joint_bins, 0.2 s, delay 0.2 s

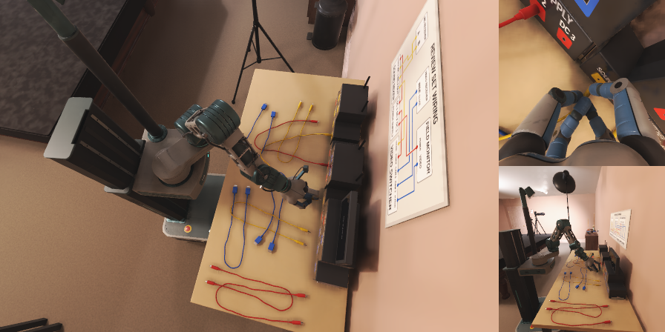R joints -47 82 35 121 -20 -10 60, 620 -52 32, 63 -3 -78, -4 -100 0, 2, tips 0 -10 158, 31 0 157, 0 11 157, 8 0 143. Torso joints 573. Base. Camera 506 -336 1064, -13 36 -92, 99 11 -10

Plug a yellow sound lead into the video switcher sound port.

128 128 128 128 128 128 128 0 128 128 128 128 128 128 128 128 128 128 128 128 128 128 128 128
